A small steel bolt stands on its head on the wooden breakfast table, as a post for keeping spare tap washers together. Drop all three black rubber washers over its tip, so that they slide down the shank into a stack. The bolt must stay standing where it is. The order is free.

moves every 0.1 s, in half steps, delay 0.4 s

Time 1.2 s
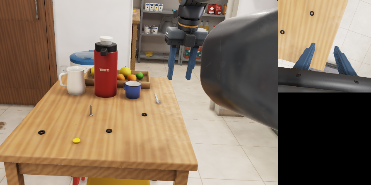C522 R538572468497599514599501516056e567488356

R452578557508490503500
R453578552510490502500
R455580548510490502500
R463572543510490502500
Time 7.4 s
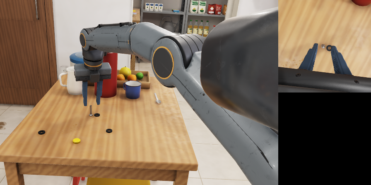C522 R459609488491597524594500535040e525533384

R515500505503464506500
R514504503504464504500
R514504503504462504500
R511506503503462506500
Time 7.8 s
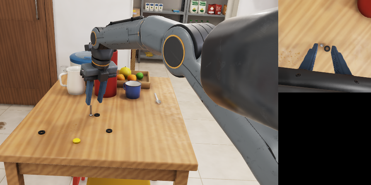C522 R462607489480595523581502559040e530527383

R510512502503464506500
R507512502503464506500
R504514502503462506500
R503518503504462504500
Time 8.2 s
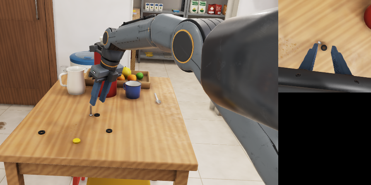C522 R465608490471594519561503579040e535525385

R501518499504464504500
R497516497503464506500
R497516497503462506500
R496514498503462506500
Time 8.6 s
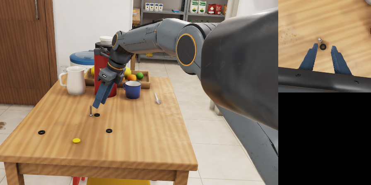C522 R466611490463592512537503593040e538527388

R494508497503466506500
R497506497501480504500
R499500499501492501500
hold
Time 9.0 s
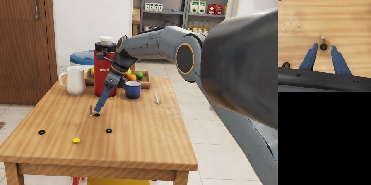C522 R466615490458591503510501600040e539533392

hold
hold
R492514500
R483526499
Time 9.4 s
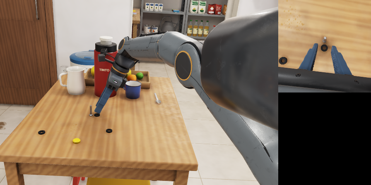C522 R465615489456590499496499600040e539538395

R484530498
R493520501
R499512501
R500508500
hold
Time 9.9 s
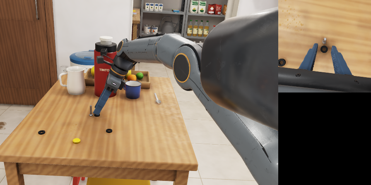C522 R463618489456590499497500600040e538540395

hold
R500504500499500499476
hold
hold
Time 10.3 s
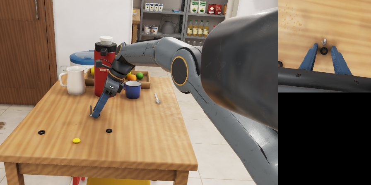C522 R462621489456590499497499600040e537541395

hold
hold
hold
hold
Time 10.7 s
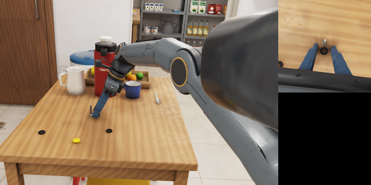C522 R462621489456590499497500600040e537542396

R500504497500500500494
hold
hold
hold
R503488500
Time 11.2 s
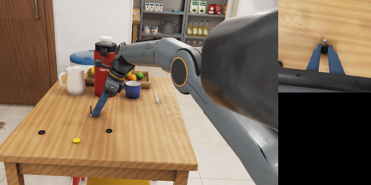C522 R462621490456590499497500600020e537542396

R506468500
R507448502
R506442503
R500450500
R493466498
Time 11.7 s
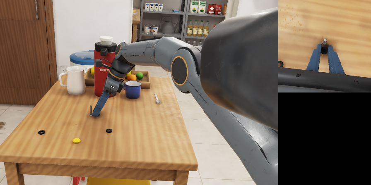C522 R463619489456590499497500600020e537541395

R485484495
R478496494
R478504494
R483508497
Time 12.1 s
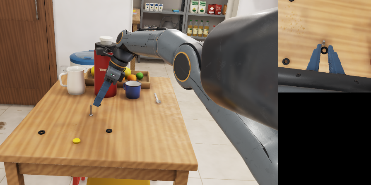C522 R463609489456590499497500600020e538538395

hold
hold
hold
R497500500
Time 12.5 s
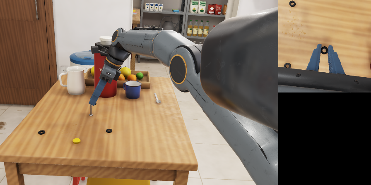C522 R459608488456590499497500600020e536540394

R492500500
R489502500
R492506500
R497508500
R500508500
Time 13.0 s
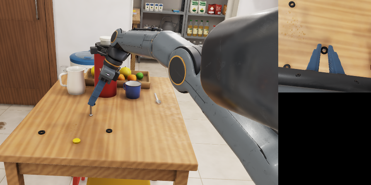C522 R458608488456590499497500600020e535540394

R500508500
R500508500
R500508500
R500508500
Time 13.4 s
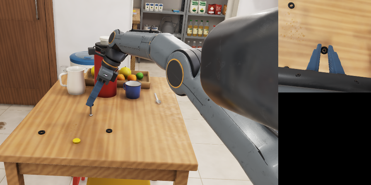C522 R457609488456590499497500600020e534542395

R500510500
hold
R500502500
hold
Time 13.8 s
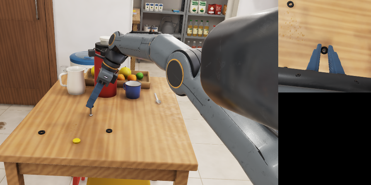C522 R456611488456590499497500600020e534542395

hold
R500500500500500500520
hold
hold
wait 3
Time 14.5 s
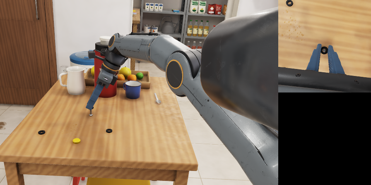C522 R456613488456590499497500600020e534543395

hold
hold
R504478496497514497500
R512460489497528494500
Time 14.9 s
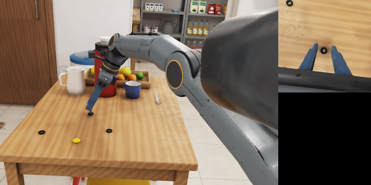C522 R456613488456590499497500600040e534543395

R526454470499532493500
R543472446497532491500
R553492431496532490500
R558516424496532490500
R556532425496532490500
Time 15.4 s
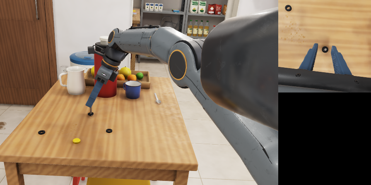C522 R458607487459591503510501600040e535536392

R552534429498532489500
R544536439496532490500
R538530453496532490500
R526522470496532490500
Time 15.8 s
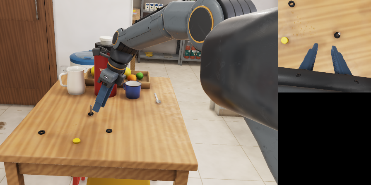C522 R469607472466593510534502594040e541513378

R515512483497530491500
R507506493497518494500
hold
hold
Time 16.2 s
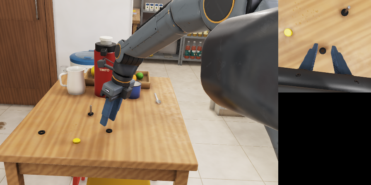C522 R478614461475596516556501583040e544502367

R501500499500500500500
hold
hold
R496514504
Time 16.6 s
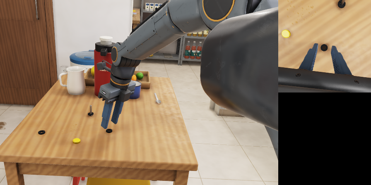C522 R480615459480597517565500576040e543501366

R493528507
R493532504
R496520501
R499512501
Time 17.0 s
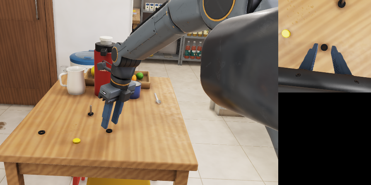C522 R480616459480597517565500576040e543501366

R500506500
hold
R500502500500500500476
hold
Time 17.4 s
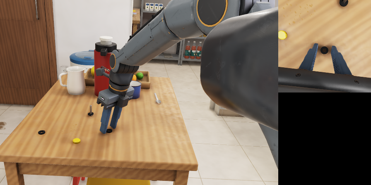C522 R478621460480597517565500576040e541504368

hold
hold
hold
hold
hold
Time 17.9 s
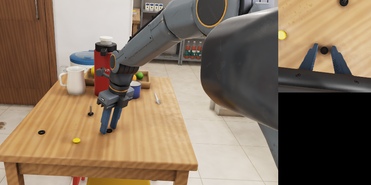C522 R478622460480597517565500576036e541504368

hold
R496484507500500500490
R488464517
R476452533
R464452550
R457458562
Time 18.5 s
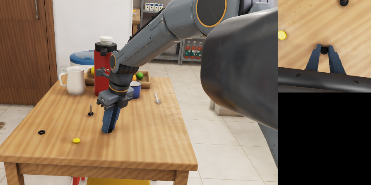C522 R478622460480597517565500576023e541504368

R451466568
R448480571
R450488569
R457498562
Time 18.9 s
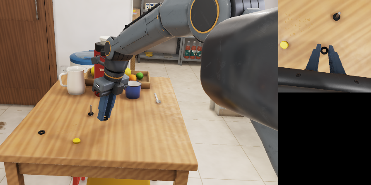C522 R472612468480597516565500576023e539507371

R466502548
R478506532
R487506518
R494504508
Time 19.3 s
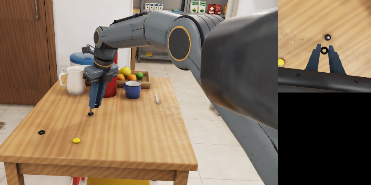C522 R462608483481597516564500576023e532523381

hold
hold
hold
R499500501
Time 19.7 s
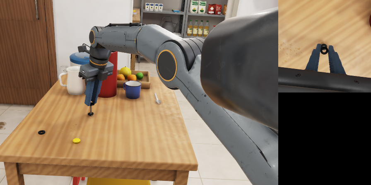C522 R458609489480597517564500576023e528535387

R496502501
R496506501
R499506501
R501508501
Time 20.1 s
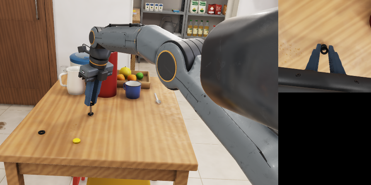C522 R458609489480597517565500576023e528536388

R500510500
R500510500
R500508500
R500508500
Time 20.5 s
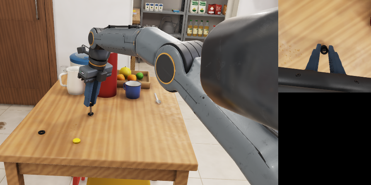C522 R457610489480597517564500576023e527537388

R500508500
hold
hold
hold
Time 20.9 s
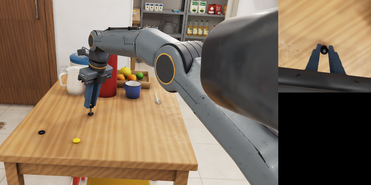C522 R457612489480597517565500576023e527538388

R500500500500500500517
hold
hold
hold
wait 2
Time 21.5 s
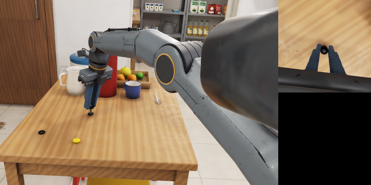C522 R457613489480597517565500576023e527538388

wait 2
R497478494
R488456487
R467446468
R448460447
R434480430
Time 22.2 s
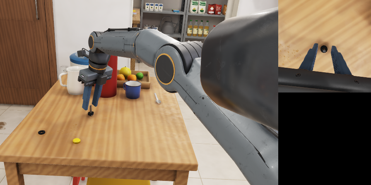C522 R457613489480597517565500576040e527538388

R429502424
R427518423
R429526424
R432534427
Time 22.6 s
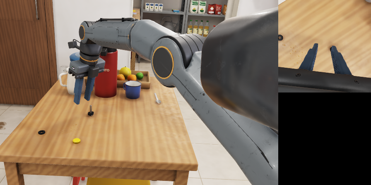C522 R449603481480596517565500576040e525533384

R434534430500500500500
R445532442
R455528455
R471522469
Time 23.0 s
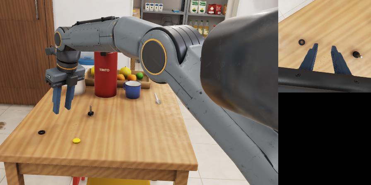C522 R433608464480597517565500576040e518528375

R482512481
R495504494
hold
hold
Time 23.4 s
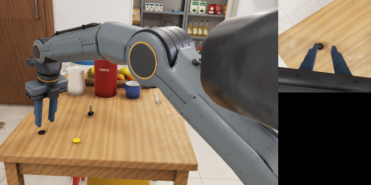C522 R422614453480597517565500576040e512528370

hold
R496514501
R493528504
R493530504
R497520503
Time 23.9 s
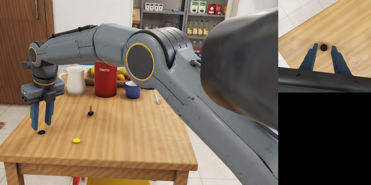C522 R421616451480597517565500576040e511528369

R500512500
R500508500
hold
R500502500500500500476
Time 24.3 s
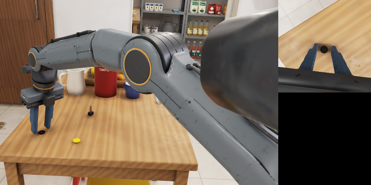C522 R420620452480597517565500576040e510531370

hold
hold
hold
hold
